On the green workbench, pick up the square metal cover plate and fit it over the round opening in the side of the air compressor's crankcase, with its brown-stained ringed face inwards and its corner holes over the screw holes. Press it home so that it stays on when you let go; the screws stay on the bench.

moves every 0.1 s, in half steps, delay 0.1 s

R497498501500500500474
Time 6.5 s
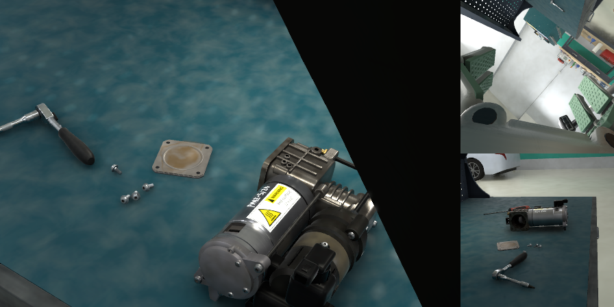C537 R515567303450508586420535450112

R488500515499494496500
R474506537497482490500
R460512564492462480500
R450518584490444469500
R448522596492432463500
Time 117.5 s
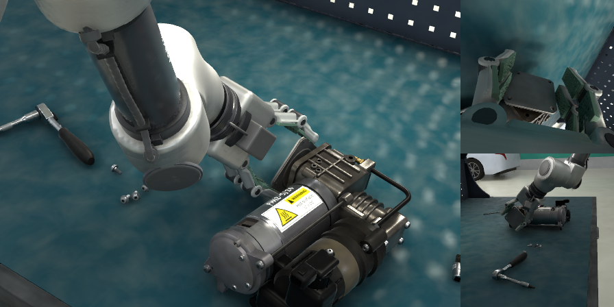C537 R519628421554572544553430549071

R506498494
R504498495
hold
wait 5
R501496496
R502498494
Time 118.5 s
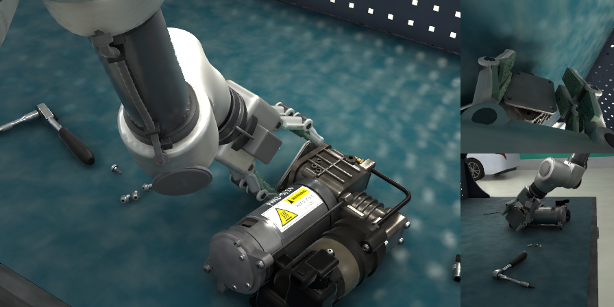C537 R521628420554572544553430549071

hold
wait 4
R501496498
R501496496
hold
hold
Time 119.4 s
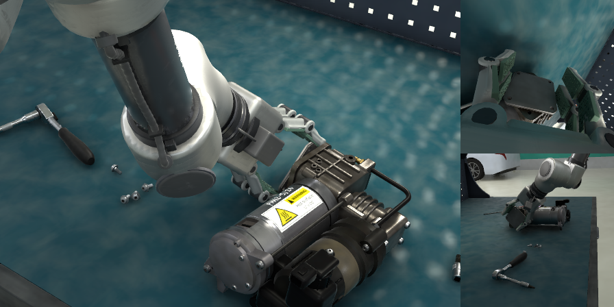C537 R521629419554572545553430549071

hold
hold
hold
R499496497
R499498497
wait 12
R496498499
hold
hold
hold
hold
hold
hold
R499496497
hold
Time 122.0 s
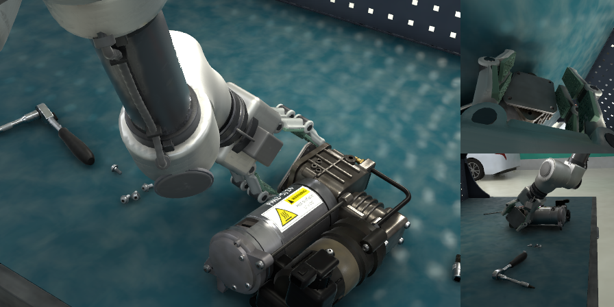C537 R521629419554571544552430549071

hold
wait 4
R499496497500500500510
R499496497500500500504
R499496497500500500511
hold
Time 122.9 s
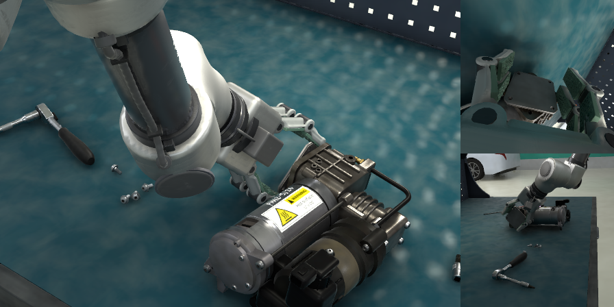C537 R521629419554572544553430549080

hold
hold
hold
hold
hold
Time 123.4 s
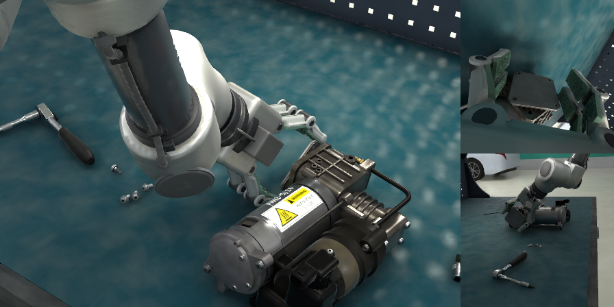C537 R521629419554572544553430549082

hold
R502496501497500503500
R504496501491500507500
R503496503488498510500
R499496502490498511500
R500496500494500506500
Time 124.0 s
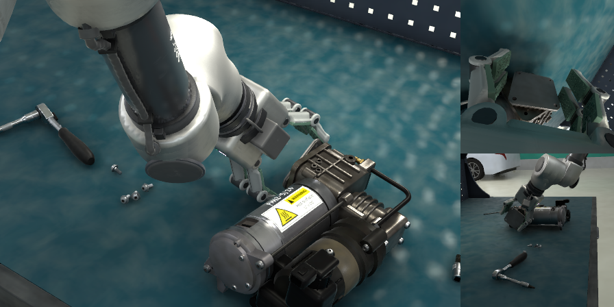C537 R522629420549577540556437553082

hold
hold
hold
R498496499500500500495
hold
hold
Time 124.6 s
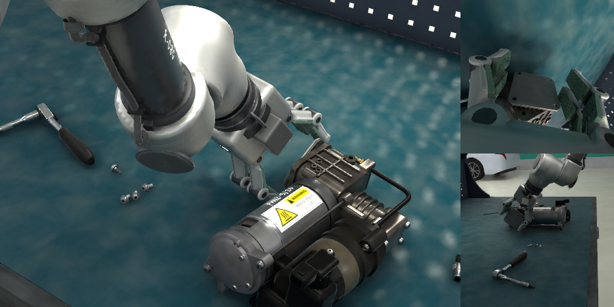C537 R522629420548579539557439555082

R499496497
hold
hold
R499496497500500500489
hold
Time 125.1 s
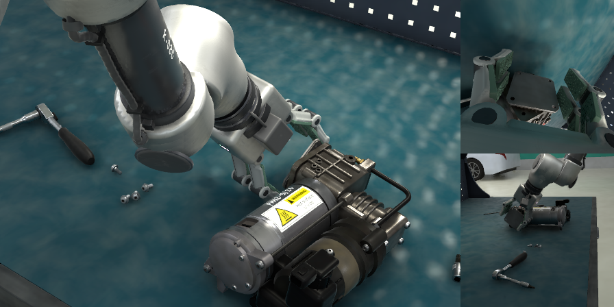C537 R522629420548579538557439555077

hold
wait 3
R497496497
R497494497
R495494496
R493494495
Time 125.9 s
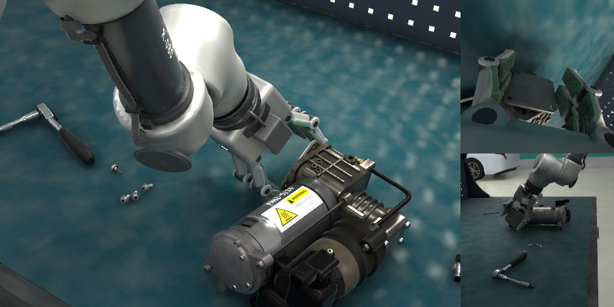C537 R522628420548579538557439555071

hold
R497494497
hold
hold
hold
R499496496503500499500
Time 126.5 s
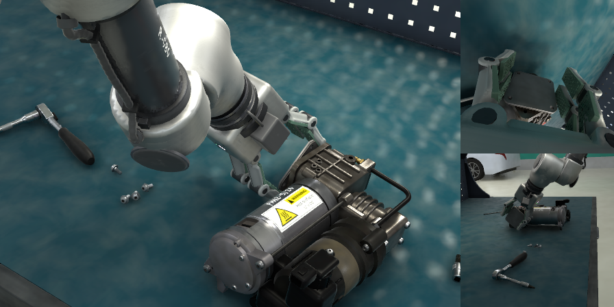C537 R521628420548579538557439555071

R499498496
R499498496
hold
hold
hold
R499496497501500498500
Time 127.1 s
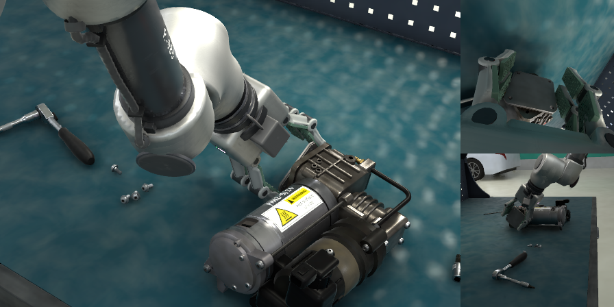C537 R521628419548579539557438554071

hold
hold
hold
hold
hold
hold
hold
hold
hold
R499498497
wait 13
R499496497500500500510
R499496497500500500504
R499496497500500500511
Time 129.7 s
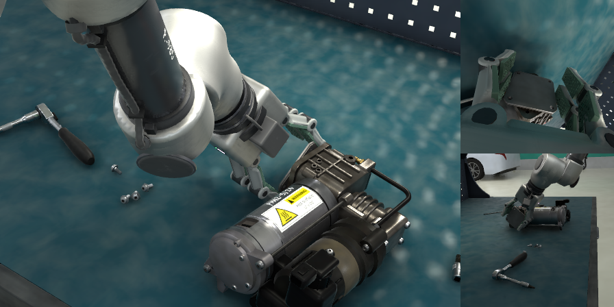C537 R521628419548578539557438554071

hold
hold
hold
hold
hold
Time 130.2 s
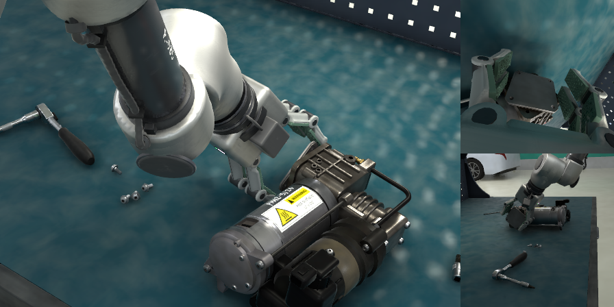C537 R521629419548578539557438554082

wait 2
R496496501
R492494505
R486492510
R483488511
R483474513
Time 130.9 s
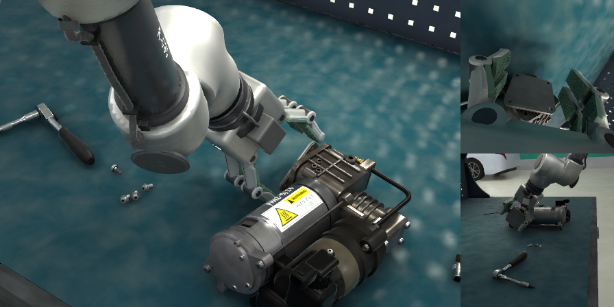C537 R520628421548578539557438554082

R484456515503504499505
R488442510508516496500
R492442504511530493500
R498450495513540494500
R500460494515544495500
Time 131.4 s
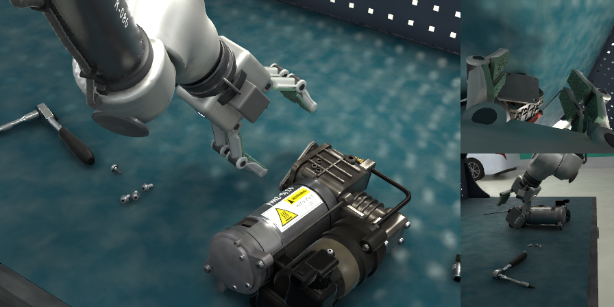C537 R517618424554576537561435545087

R505468491514546497500
R508476490513546498500
R509480488511548500500
R510482489510548502500
R510484489509548505500
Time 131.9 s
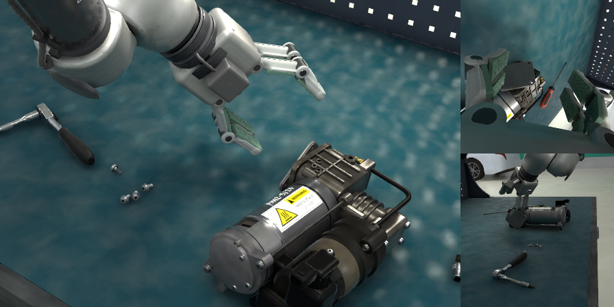C537 R518611422567571521571430511087

R512486490509546510500
R515490488508546514500
R517490489507544515500
R517492489504542518500
R519492490504542523500
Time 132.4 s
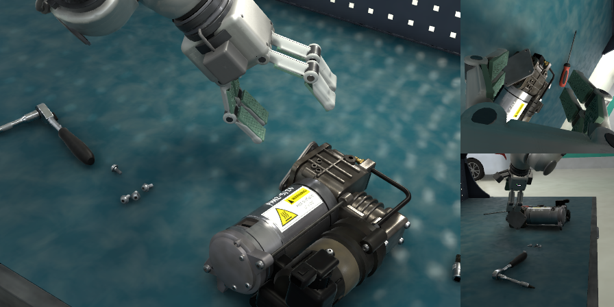C537 R521609419563577500575438476087

R519494490505540527500
R519494490504536531500
R521496489503532533500
R522500487504530536500
R522504487503528537500
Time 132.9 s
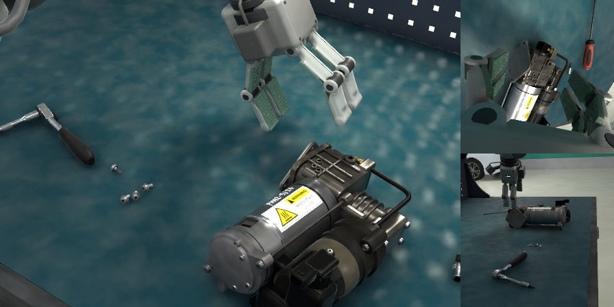C537 R526608417540591486575459449087

R522506487503522537500
R517510487502514529500
R513514488502508518500
R509526488501504509500
R509534488
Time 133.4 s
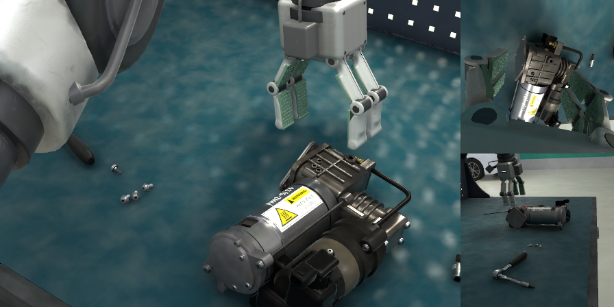C537 R531611415511598484574481435087

R504536489
R501530492
R500522494
R502514494
R499504496
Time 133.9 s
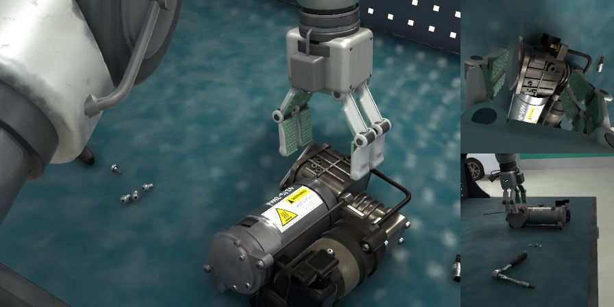C537 R532620413510598484574482435087

hold
hold
hold
R501506496
R502516494498498499496
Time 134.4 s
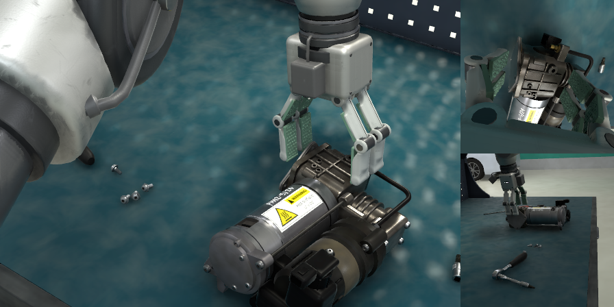C537 R533621413510598484574482435087

R502520494
R501514496500500500493
R501508496
R499504496
hold
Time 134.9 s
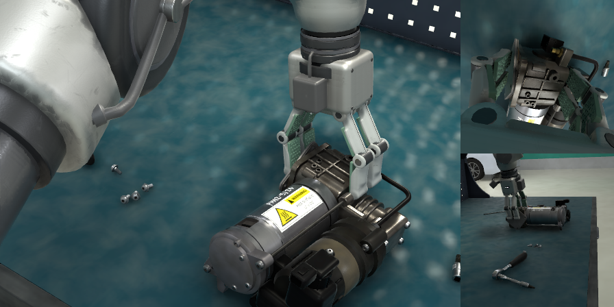C537 R533626412510598484574482435080

hold
hold
hold
hold
R499496497500500500497
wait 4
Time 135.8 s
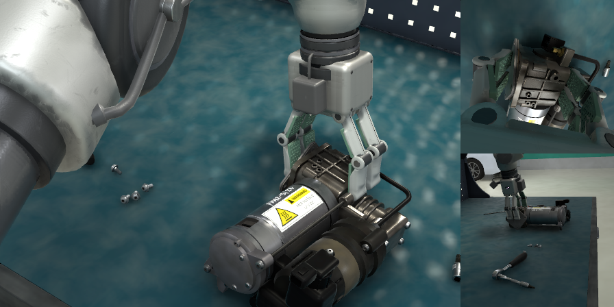C537 R533626412510598483574482435078

hold
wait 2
R499498497501498498495
hold
hold
R498496499500500500500
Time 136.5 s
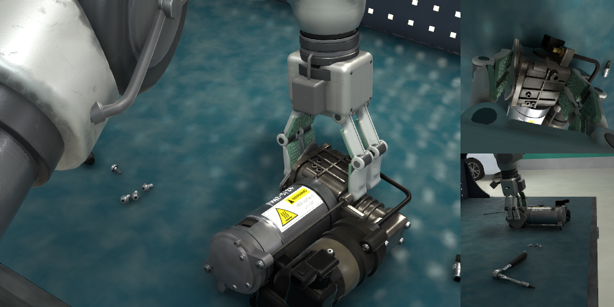C537 R533626412510598484574482435078

hold
hold
R499498497498498499507
hold
hold
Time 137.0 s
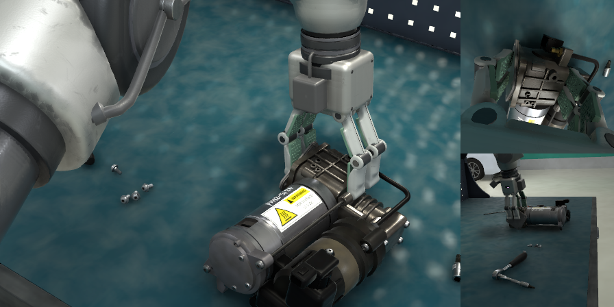C537 R533625412509598484574483435075

R499500497
hold
hold
R499500497499498497490
hold
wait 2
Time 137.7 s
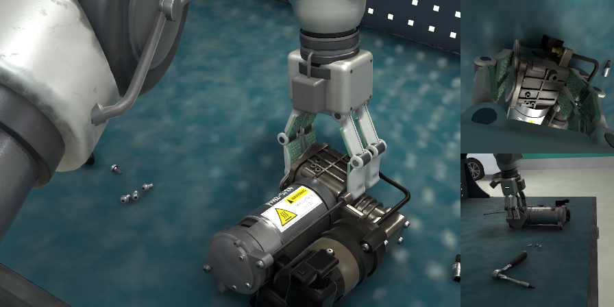C537 R533626412510598484574482435076

hold
hold
hold
hold
hold
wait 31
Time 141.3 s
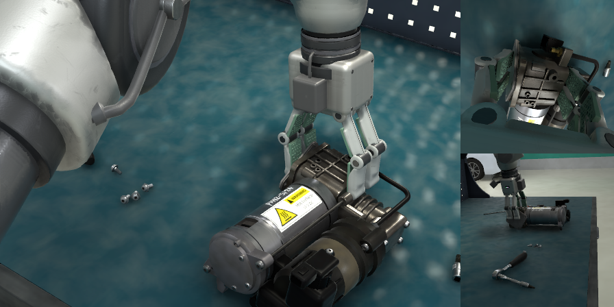C537 R533625412509598485574483435075

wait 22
R499500497497498497500
hold
hold
hold
hold
hold
hold
hold
hold
hold
hold
hold
hold
hold
hold
hold
hold
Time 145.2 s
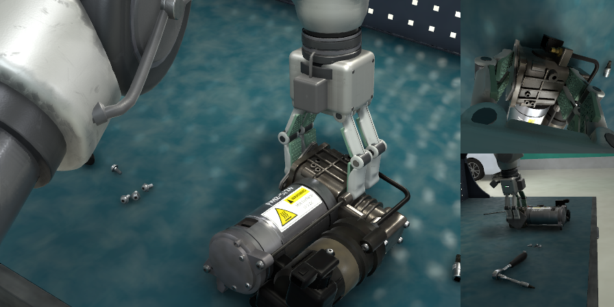C537 R533625412508599485575484435075

hold
hold
hold
hold
hold
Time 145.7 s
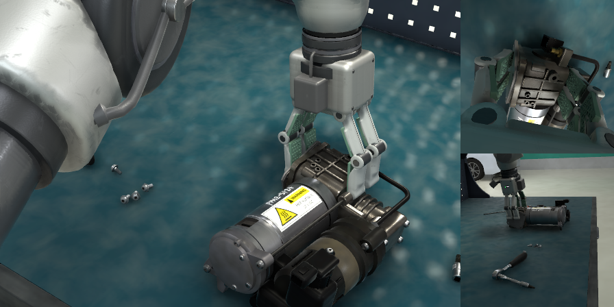C537 R533625412508598485574484435075

hold
hold
hold
hold
hold
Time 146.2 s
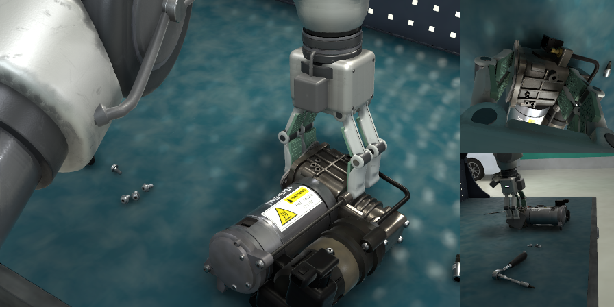C537 R533625412509598485574483435075

hold
hold
hold
hold
hold
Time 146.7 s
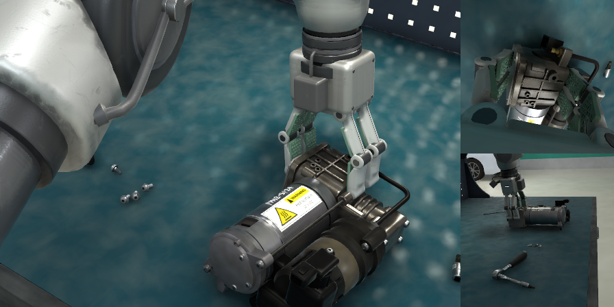C537 R533625412508598485574484435075

hold
hold
hold
hold
hold
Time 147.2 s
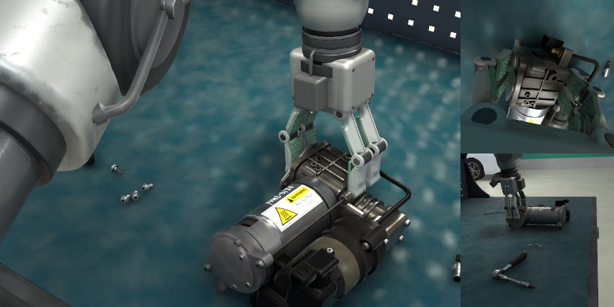C537 R533625413509598485574483435075

hold
hold
hold
hold
hold
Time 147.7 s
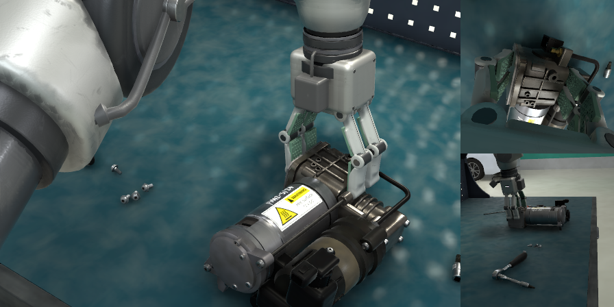C537 R533625413508599485574484435075

hold
hold
hold
hold
hold
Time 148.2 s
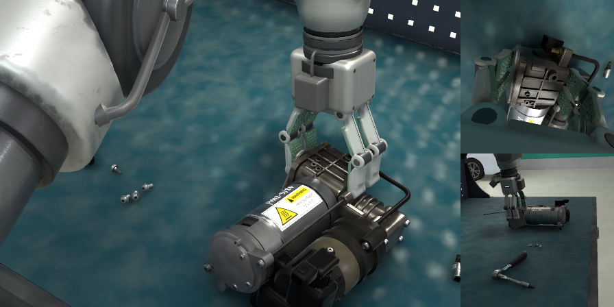C537 R534625412509598485574483434075

R498502493
hold
hold
hold
hold
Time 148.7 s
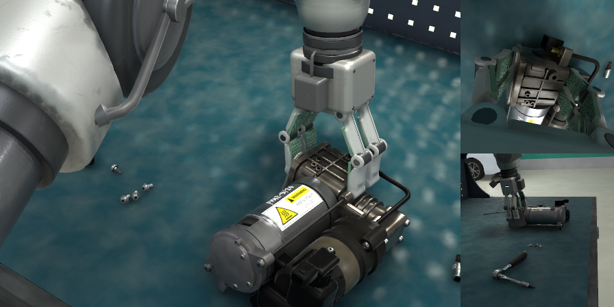C537 R533625413508599485574484435075

hold
hold
hold
hold
hold
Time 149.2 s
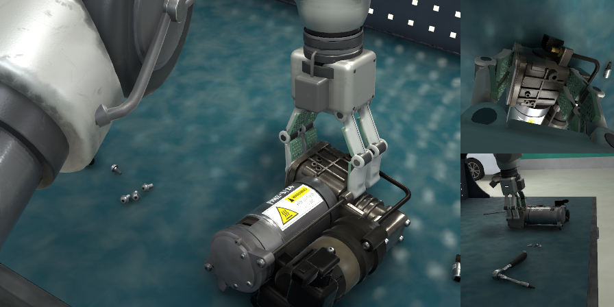C537 R533625413508599485574484434075

hold
hold
hold
hold
hold
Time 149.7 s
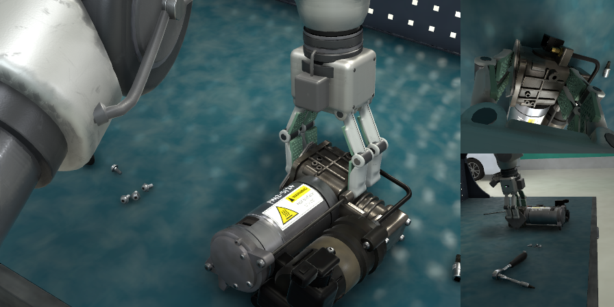C537 R534625413508599485574484434075

hold
hold
hold
hold
hold
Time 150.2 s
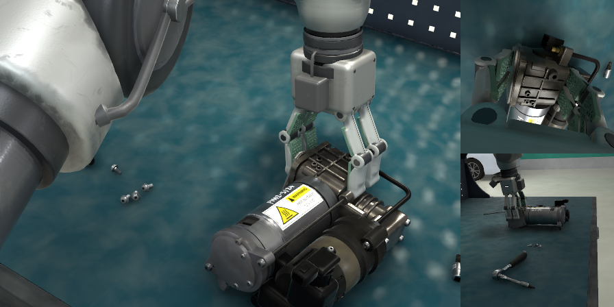C537 R533625413508599485574484435075

hold
hold
hold
hold
hold
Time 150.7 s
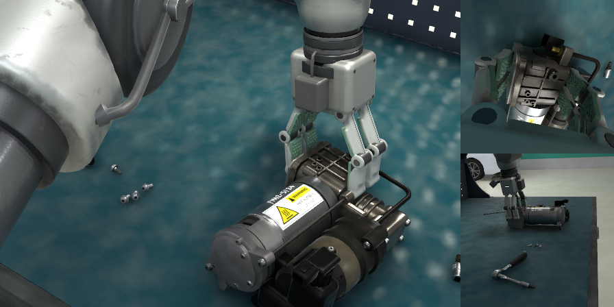C537 R533625413508599485574484434075

hold
hold
hold
hold
hold
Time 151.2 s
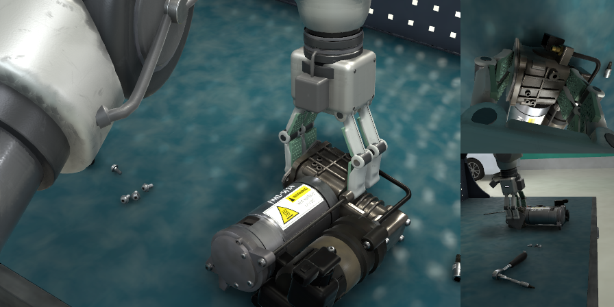C537 R533625413508599485574484435075

hold
hold
hold
hold
hold
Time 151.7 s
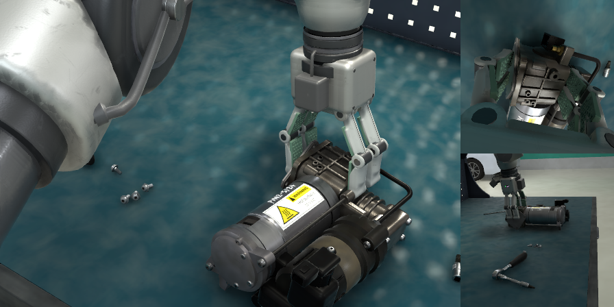C537 R533625413508599485574484434075

hold
hold
hold
hold
hold
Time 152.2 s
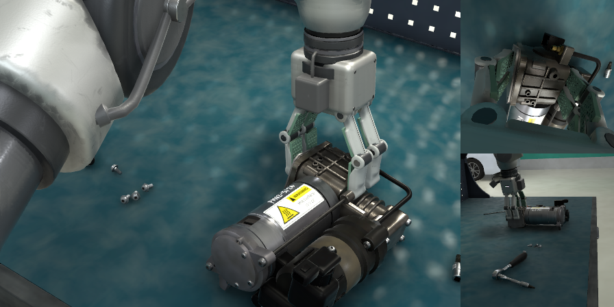C537 R533625413508599485574484434075

hold
hold
hold
hold
hold
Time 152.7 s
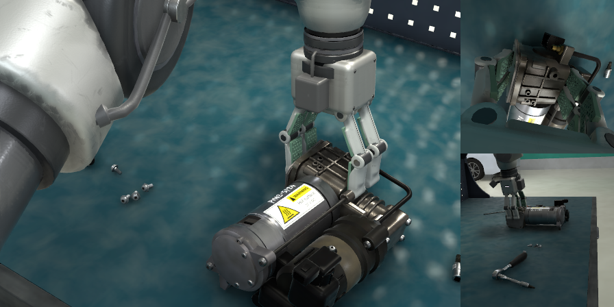C537 R533625413508599485574484434075

hold
hold
hold
hold
hold
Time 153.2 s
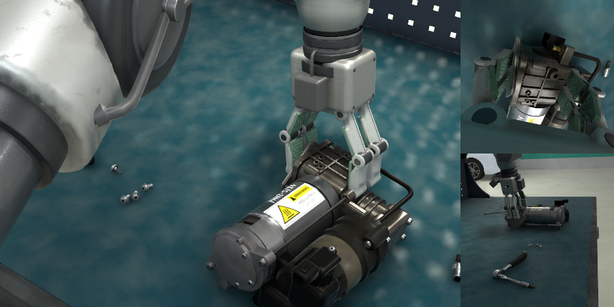C537 R533625412509598485574483434076

hold
hold
hold
hold
hold
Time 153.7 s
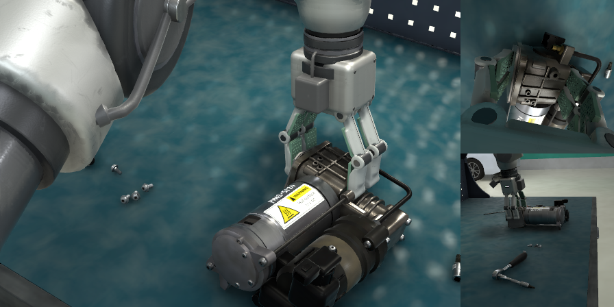C537 R533625413508599485574484435075

hold
hold
hold
hold
hold
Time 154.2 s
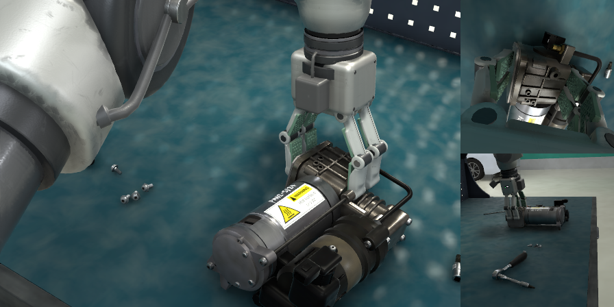C537 R533626413508599485574484434075

hold
hold
hold
hold
hold
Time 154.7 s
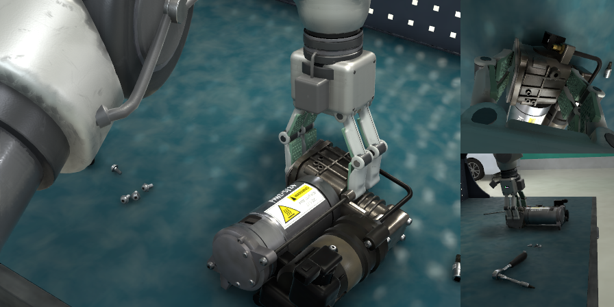C537 R533626413508599485574484434075

hold
hold
hold
hold
hold
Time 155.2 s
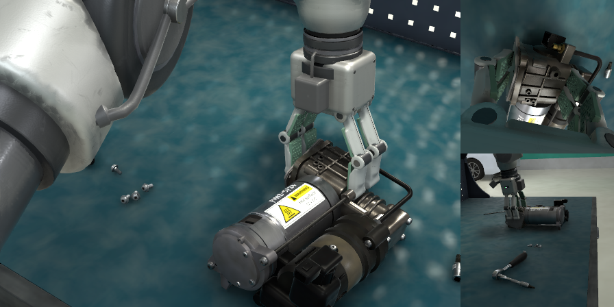C537 R533626413508599485574484435075

hold
hold
hold
hold
hold
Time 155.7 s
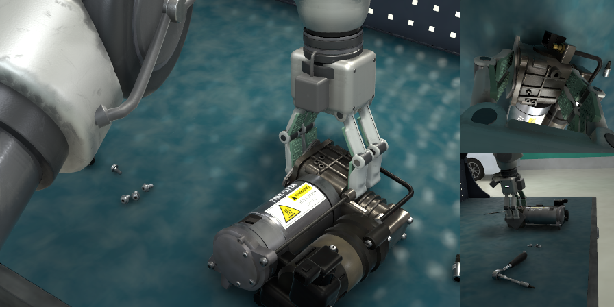C537 R533626413508599485574484435076

hold
hold
hold
hold
hold
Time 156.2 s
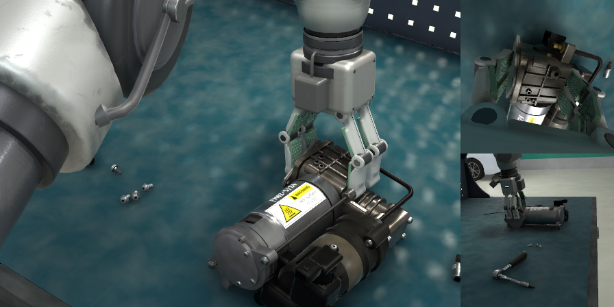C537 R533626413508599485574484435075

R499496497500500500500
hold
hold
hold
hold
